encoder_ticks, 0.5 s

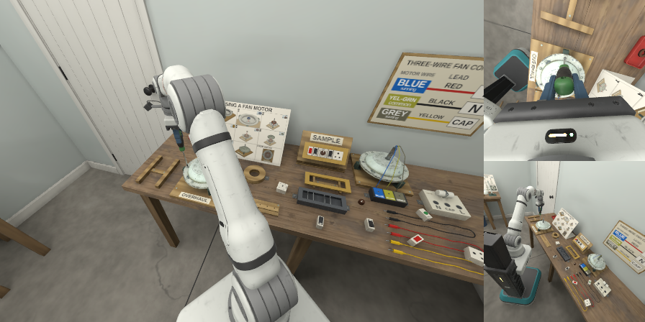R joints 5 37 72 0 71 -65, 692 -58 228, 1 0 -100, 86 -51 0, 31. Torso joints 466. Base. Head -35 43. Camera -8 103 706, 60 -42 -68, -57 -82 0
2108,2470,2865,2050,2854,1309,31,466,0,0,2048,1652,2533

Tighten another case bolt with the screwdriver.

2110,2471,2876,2051,2842,746,22,466,0,0,2048,1652,2533
